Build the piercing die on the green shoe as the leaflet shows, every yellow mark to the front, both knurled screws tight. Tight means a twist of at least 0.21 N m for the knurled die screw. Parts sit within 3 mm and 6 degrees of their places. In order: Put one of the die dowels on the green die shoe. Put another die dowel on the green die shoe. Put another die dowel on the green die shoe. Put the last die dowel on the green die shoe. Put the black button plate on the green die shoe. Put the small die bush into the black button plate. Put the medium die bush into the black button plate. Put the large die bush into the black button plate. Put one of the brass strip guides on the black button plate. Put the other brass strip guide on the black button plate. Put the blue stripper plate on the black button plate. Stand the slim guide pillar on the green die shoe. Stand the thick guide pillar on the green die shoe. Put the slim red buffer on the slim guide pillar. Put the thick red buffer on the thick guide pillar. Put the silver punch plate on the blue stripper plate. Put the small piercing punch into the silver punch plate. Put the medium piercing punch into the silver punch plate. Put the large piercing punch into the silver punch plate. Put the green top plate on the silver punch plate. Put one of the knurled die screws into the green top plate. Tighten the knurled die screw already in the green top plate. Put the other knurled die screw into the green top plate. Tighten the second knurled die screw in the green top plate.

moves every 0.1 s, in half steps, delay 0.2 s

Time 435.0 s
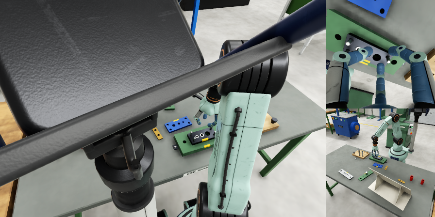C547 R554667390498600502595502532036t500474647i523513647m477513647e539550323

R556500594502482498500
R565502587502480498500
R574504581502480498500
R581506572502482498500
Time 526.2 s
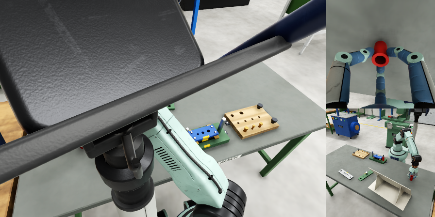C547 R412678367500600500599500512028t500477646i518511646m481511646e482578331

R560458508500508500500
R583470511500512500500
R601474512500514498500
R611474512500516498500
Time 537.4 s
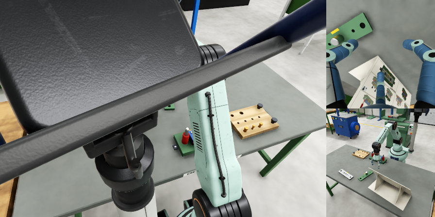C547 R500659422500600500422500438095t500444646i548528647m452528647e523564345

B502488500
B503485500
B503483500
B504481500
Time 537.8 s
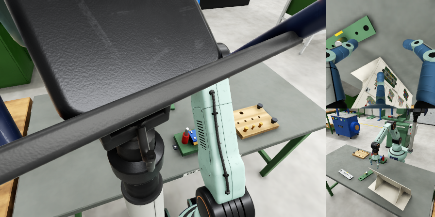C547 R504659424500600500422500438095t500444646i548528647m452528647e526564346

B504478500
B505474500
B506472501
B506470501
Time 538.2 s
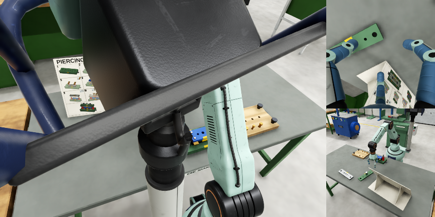C547 R512659429500600500422500438095t500444646i548528647m452528647e534564351

B506468500
B506466500
B507465500
B507464500
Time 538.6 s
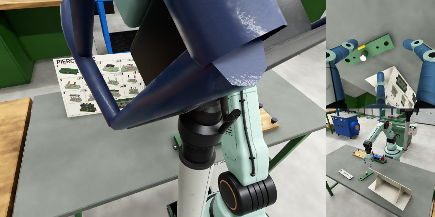C547 R524659436500600500422500438095t500444646i548528647m452528647e545564357

B507463500
B507462501
B508461501
B508461500
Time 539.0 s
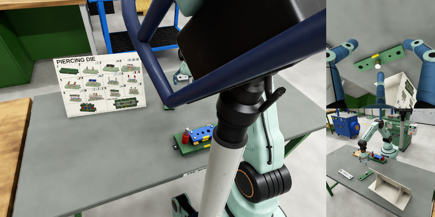C547 R538659444500600500422500438095t500444646i548528647m452528647e559564366

B507461500
B507462500
B507462500
B507463500
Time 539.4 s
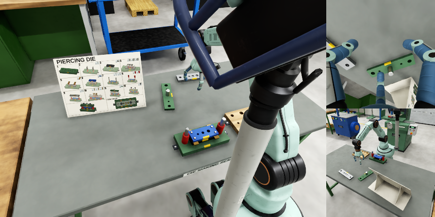C547 R553659453500600500422500437095t500444646i548528647m452528647e574564374

B507464501
B507466501
B507467500
B506469500
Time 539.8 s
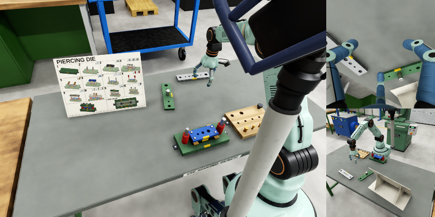C547 R567659461500600500422500437095t500444646i548528647m452528647e588564383

B505471500
B505473500
B505476500
B504479500
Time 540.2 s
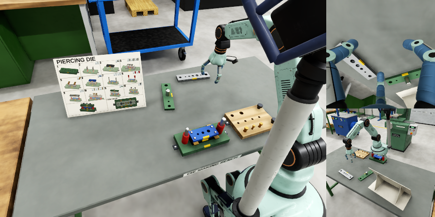C547 R579659468500600500422500437095t500444646i548528647m452528647e601564390

B504482500
B503484500
B502487500
B502490500
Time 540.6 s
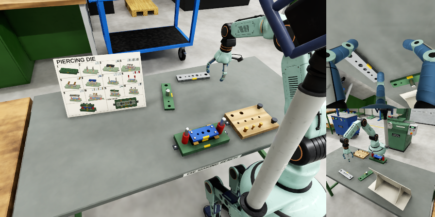C547 R586659472500600500422500437095t500444646i548528647m452528647e609564395

B502494500
B501497500
hold
hold
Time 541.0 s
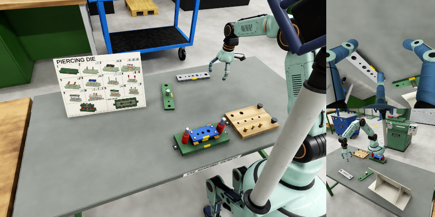C547 R590659475500600500422500437095t500444646i548528647m452528647e613564397

hold
hold
R496480503500498500500
R493464505500492500500
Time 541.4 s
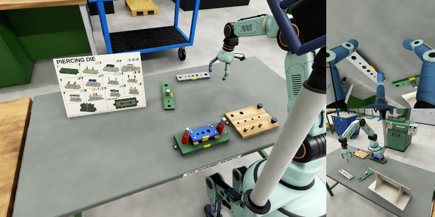C547 R590659475500600500422500437095t500444646i548528647m452528647e613564397

R482474513500480500500
R467496522500470500500
R454514532500460500500
R447526537500450500500
